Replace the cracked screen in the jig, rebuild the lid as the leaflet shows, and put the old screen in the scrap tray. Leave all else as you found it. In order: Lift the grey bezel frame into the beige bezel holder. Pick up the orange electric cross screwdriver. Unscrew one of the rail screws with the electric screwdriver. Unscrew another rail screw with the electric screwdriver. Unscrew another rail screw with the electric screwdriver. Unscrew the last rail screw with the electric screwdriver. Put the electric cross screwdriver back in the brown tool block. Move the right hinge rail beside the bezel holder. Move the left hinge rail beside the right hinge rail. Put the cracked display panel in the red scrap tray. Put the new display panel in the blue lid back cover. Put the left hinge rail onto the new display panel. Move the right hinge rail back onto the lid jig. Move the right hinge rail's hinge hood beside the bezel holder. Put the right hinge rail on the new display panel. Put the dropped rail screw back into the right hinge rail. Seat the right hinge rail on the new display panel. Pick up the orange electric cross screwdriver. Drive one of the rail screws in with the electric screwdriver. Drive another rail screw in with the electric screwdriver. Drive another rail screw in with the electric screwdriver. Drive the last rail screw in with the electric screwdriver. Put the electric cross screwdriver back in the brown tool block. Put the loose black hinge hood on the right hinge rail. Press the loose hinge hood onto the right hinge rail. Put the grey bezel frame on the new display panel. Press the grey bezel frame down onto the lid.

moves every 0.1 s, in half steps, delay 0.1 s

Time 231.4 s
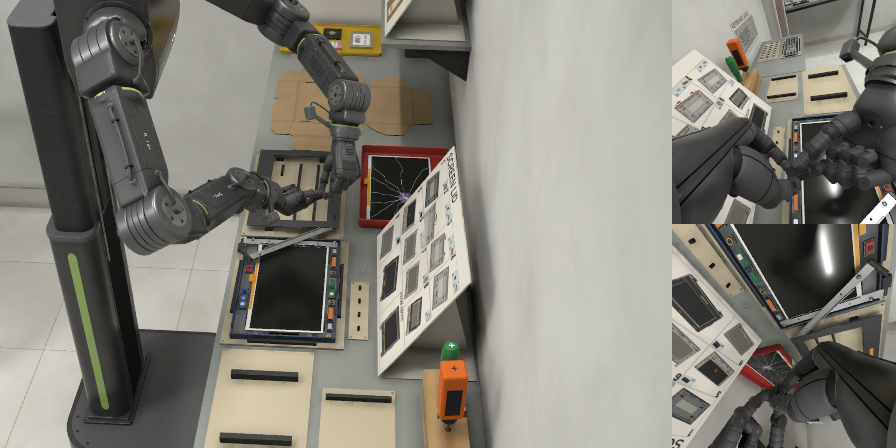C539 R494785619590494542489592537000t514536604i514547605m506538553r492536547l482535543e429733534 L499785621458591498461484590002t513472604i513451605m505463554r492467549l482467544e473731708

R494498501t500501500m500499503r500499503
R492500500i500499500m500500503r500499503l500499502
R490500500t500501500i500500499m500500503r500499503l500500502 Lt502485495r499499499l500499499
R489500498i500500499m500500501r500500501l500500501
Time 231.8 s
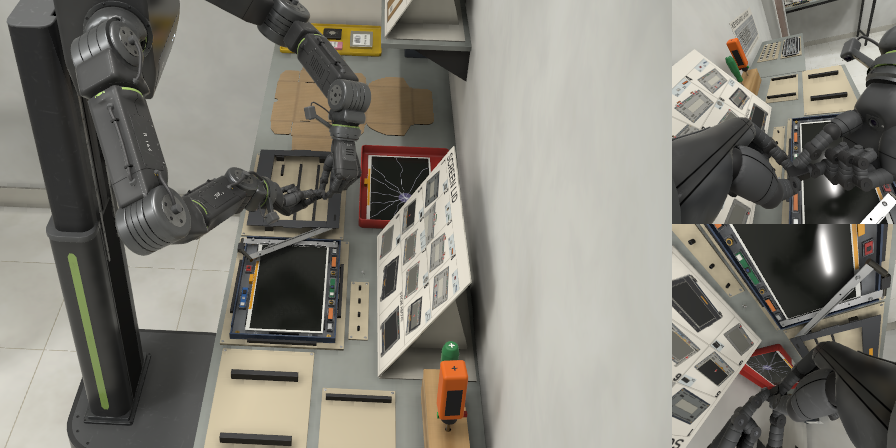C539 R494785619590493542489592537000t513535604i514547605m506537556r492535550l482534545e429733533 L499785621458591498461484590003t514472604i515451605m505462552r492466548l482466544e473731708

R487500498t500501500i500499500m500500498r500500498l500500499
R485502497t500499500i500501501m500500498r500500498
R485502497t500498499i500501500r500500498
R481502495t500499500
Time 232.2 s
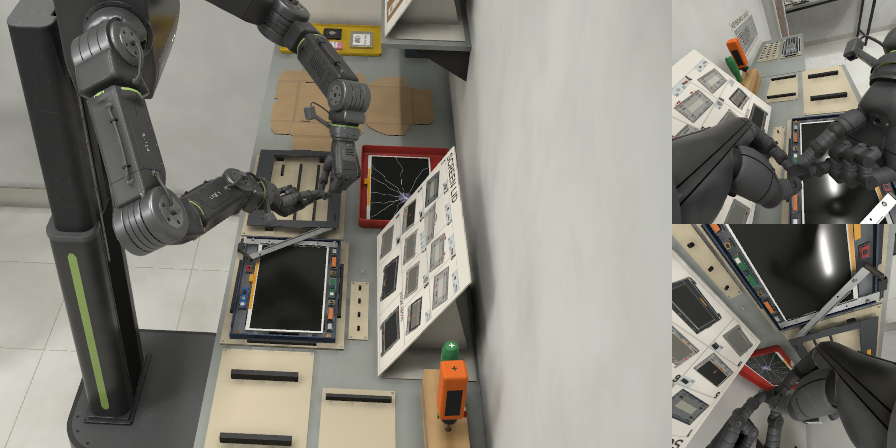C539 R492785619590493542489592537000t513535605i513548605m506537556r492535550l482534545e428733533 L499785621458591498461484590003t514472604i515451605m505462552r491465547l482465543e473732708

R478504494t500496500i499503500m500500501r500500501l500500501
R472508493t500493500i499506500m500499503r500499502l500500502
R466512490t500490500i499507500r500498503l500500503
R468510492i500504500m499499503r500498503
